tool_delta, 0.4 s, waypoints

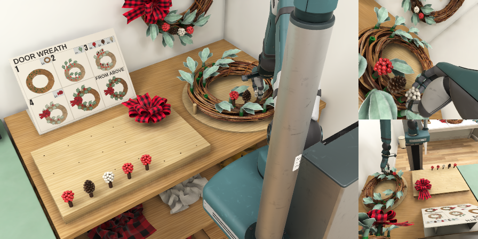R 269 847 1169, 10 99 1, -5 -1 100, 27, tips 17 24 124, 24 66 125, 6 66 125. Base. Camera 940, -2 64 77, 100 3 0

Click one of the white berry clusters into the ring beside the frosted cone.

R501499507501500500486t500499500i499499500m501499500
